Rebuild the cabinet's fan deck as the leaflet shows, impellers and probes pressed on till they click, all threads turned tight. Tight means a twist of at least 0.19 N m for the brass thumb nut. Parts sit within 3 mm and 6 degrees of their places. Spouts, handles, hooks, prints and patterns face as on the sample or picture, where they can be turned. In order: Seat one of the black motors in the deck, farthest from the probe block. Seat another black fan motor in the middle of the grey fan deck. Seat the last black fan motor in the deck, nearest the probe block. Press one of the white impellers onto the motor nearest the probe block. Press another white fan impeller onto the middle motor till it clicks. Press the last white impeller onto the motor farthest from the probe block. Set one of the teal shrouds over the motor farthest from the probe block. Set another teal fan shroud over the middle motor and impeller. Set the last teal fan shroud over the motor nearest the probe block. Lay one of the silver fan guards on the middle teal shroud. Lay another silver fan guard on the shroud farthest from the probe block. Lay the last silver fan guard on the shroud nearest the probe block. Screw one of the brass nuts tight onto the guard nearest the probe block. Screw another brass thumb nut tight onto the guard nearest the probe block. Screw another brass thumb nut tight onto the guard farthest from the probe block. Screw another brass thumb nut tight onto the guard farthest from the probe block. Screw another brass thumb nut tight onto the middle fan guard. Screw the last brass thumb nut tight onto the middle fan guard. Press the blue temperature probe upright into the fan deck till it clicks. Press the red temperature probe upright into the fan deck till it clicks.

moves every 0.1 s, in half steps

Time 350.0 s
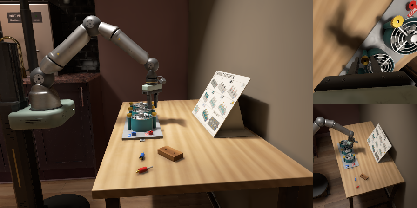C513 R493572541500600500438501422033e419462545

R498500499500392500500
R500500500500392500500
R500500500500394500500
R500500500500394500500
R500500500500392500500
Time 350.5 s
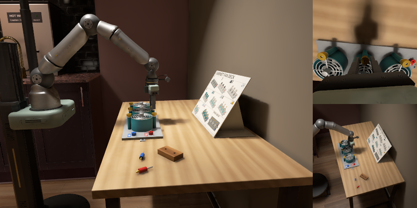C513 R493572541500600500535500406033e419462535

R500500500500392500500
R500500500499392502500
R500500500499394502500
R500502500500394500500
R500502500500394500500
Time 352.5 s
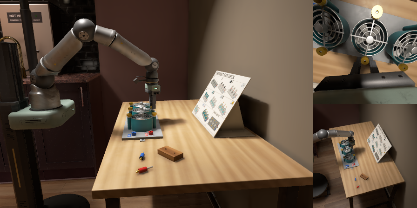C513 R493572540500600500463500593023e420472507

hold
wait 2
R500500500500546500500
R500500500500592500500
R500500500500608500500
R500500500500608500500
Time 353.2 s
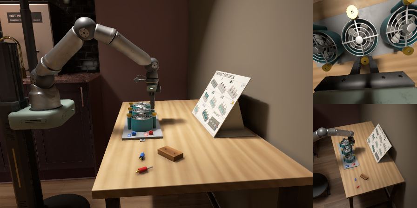C513 R493572540500600500517500599023e420469512

R500500500498608499500
R500500500498608499500
R500500500500606500500
R500500500500606500500
R500500500500608500500
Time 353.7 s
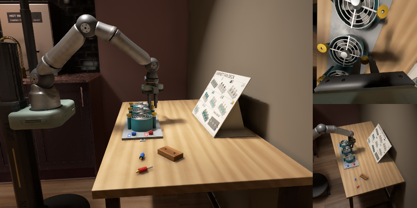C513 R493572540500600500593500536023e419465521

R500500500500608500500
R500500500500608500500
R500500500500606500500
R500500500500606500500
R500500500500608500500
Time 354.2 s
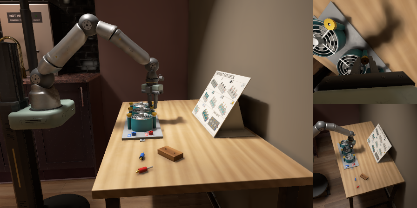C513 R493572540500600500579500439023e419463531

R500500500500608500500
R500500500500606500500
R500502500500608500500
R500502500500608500500
R500502500500606500500
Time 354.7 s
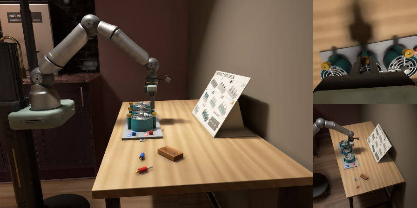C513 R493572540500600501488501401023e419462540

R500502500500608500500
R500502500500608500500
R500502500500608500500
R500502500500608500500
R500502500500608500500
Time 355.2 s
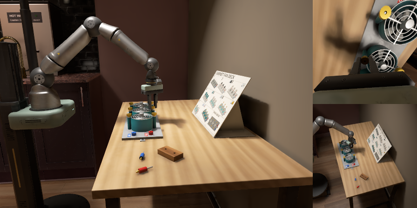C513 R493572540500600500409500460023e419463550

R500502500500606500500
R500502500500606500500
R500502500500608500500
R500502500500608500500
R500502500500606500500
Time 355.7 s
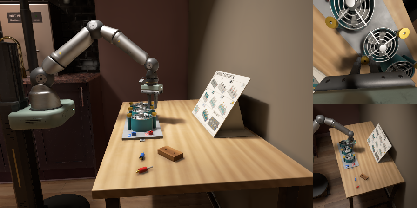C513 R493572540500600500418500557023e419466560

R500502500500606500500
R500502500500608500500
R500502500500608500500
R500502500500608500500
R500502500500600500510e502526539
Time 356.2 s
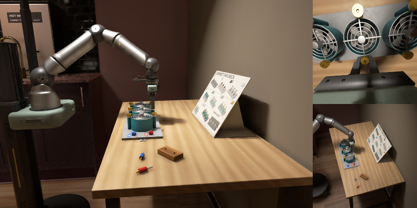C513 R493572540500600500507500600023e419470569

R500502500500562500500
hold
hold
R500500500500492500500
R500500500500454500500
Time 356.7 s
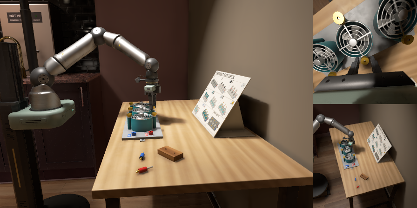C513 R493572541500600500532500595033e419473572

R499500497500414500500
R500500500500396500500
R500500500500392500500
R500500500500392500500
R500498500500392500500
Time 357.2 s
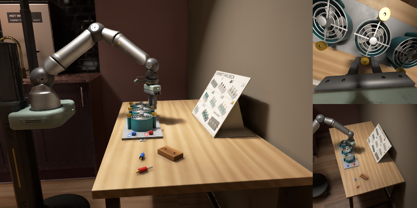C513 R493572540500600500442500582033e419468564

R502498501500392500500
R500500500500394500500
R500500500500394500500
R499500502500392500500
R500500500500392500500
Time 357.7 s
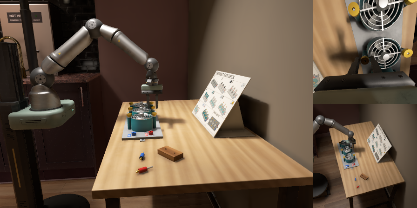C513 R493572541501600500400501492033e418464554

R500500500502392501500
R500500500502392501500
R500500500500394500500
R500500500500394500500
R500500500500392500500
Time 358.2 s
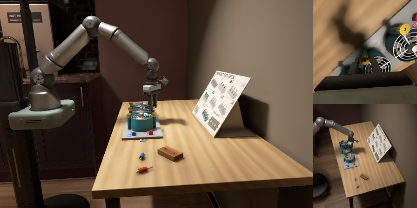C513 R493572541500600501455501411033e419462544

R500500500500392500500
R500500500500394500500
R500500500500392500500
R500500500500392500500
R498500499500394500500
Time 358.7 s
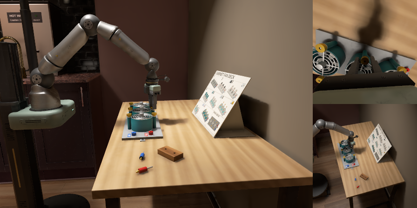C513 R493572541500600500554500416033e419462535

R498500499500394500500
R500502500500394500500
R500502500500392500500
R500500500500392500500
R500500500500392500500
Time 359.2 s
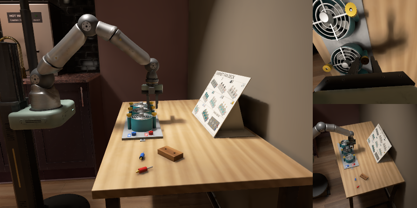C513 R493572540500600500600500503033e419464525

R500500500500394500500
R500500500500394500500
R500500500500392500500
R500500500500392500500
R500500500500394500500
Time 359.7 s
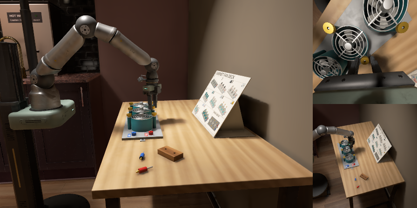C513 R493572540500600499549500587033e420467516

R500502500500394500500
R500500500500392500500
R500500500500400500500e503524457
R500500500500438500500
hold
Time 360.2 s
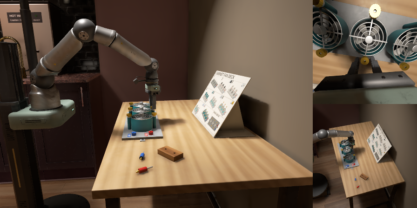C513 R493572540500600499464501593033e420472507

hold
R502500501500500500467
hold
R500500500
hold
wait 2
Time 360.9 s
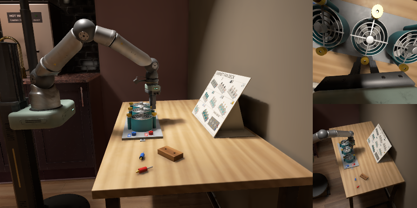C513 R493572540500600499463501593023e420472507

R500500500500546500500
R500500500500592500500
R500500500500606500500
R500500500500608500500
R500500500500608500500
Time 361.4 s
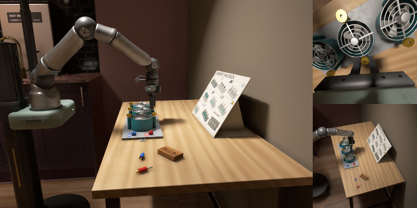C513 R493572540500600499537501593023e420468513

R500500500500608500500
R500500500500608500500
R500500500500608500500
R500500500498606499500
R500500500498606499500
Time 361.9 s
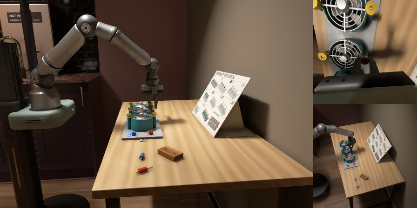C513 R493572540499600500599501516023e420465523

R500500500500608500500
R500500500500608500500
R500500500500606500500
R500500500500608500500
R500500500500608500500
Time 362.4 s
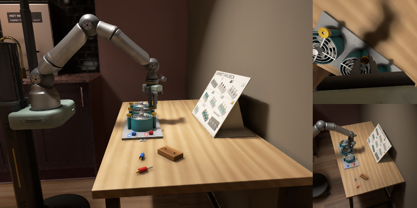C513 R493572540500600501572501431023e419463532

R500500500500608500500
R500500500500606500500
R500500500500606500500
R500500500499608502500
R500502500500608500500
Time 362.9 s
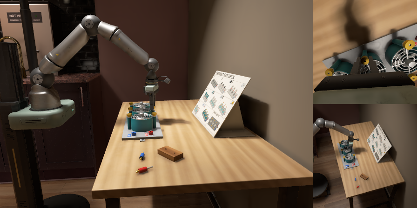C513 R493572540500600501468501405023e419462542

R500502500500608500500
R500502500500608500500
R500502500500606500500
R500502500500606500500
R500502500500608500500
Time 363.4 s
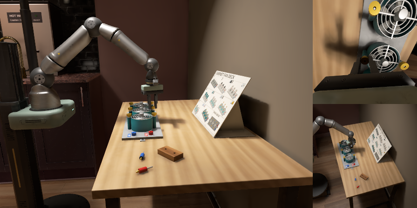C513 R493572541501600501402501478023e419463551

R500502500500608500500
R500502500499608502500
R500502500499606502500
R500502500500606500500
R500502500500608500500
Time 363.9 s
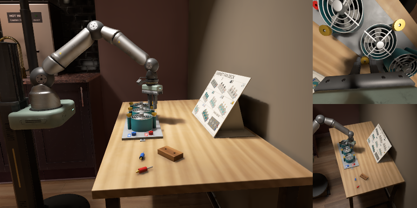C513 R493573541501600500431500572023e419466561

R500502500500608500500
R500502500500608500500
R500502500500608500500
R500502500500600500510
R500500500500560500500
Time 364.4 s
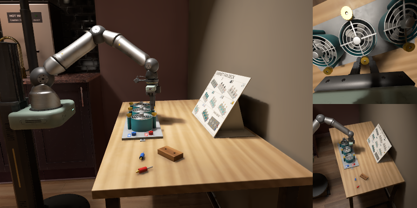C513 R493573540500600500525500597033e419471571

R500500500500520500500
hold
R500500500500492500500
R500502500500454500500
R498500499500414500500
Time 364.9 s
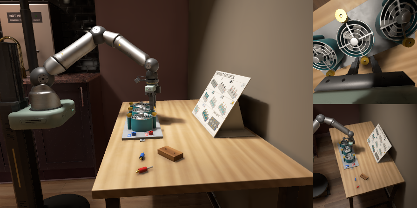C513 R493573541500600500519500598033e419471570

R500500500500396500500
R500500500500392500500
R500500500500392500500
R500500500500392500500
R500498500500392500500
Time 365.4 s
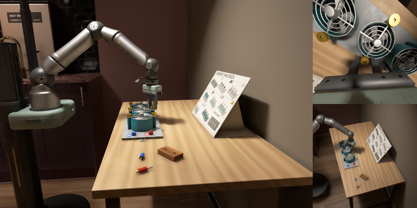C513 R493573540501600500434500575033e419466560

R500498500500394500500
R500500500500394500500
R500500500500392500500
R500500500500392500500
R500500500500394500500
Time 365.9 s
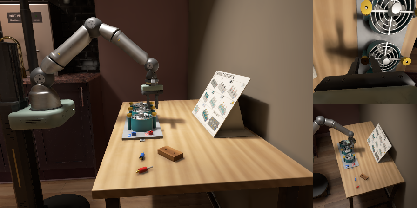C513 R493573541501600500404501472033e419463551

R500500500500394500500
R500500500500392500500
R500500500499392502500
R500500500499392502500
R500500500500394500500
